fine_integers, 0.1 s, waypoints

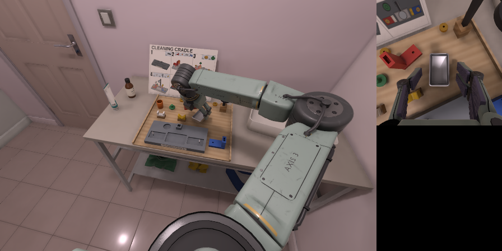R 782 118 61, 41 -15 -90, -35 -94 0, 73. Camera 232 21 569, 65 18 -74, 26 -96 0
78215,11845,6106,29356,-5354,6834,7335

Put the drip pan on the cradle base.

78470,11778,4785,29308,-5379,6777,7336
